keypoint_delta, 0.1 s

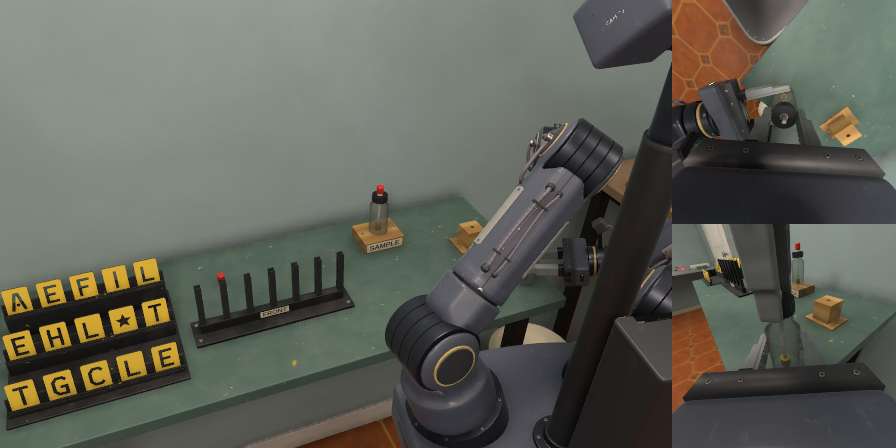R 422 845 1055, -95 21 24, 24 0 97, 42. L 423 783 1053, 0 100 1, -88 0 47, 35. Base. Camera 894, 0 58 82, 100 -1 0

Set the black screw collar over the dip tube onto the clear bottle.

R500500500501500505499500495 L500501503531501482470500515
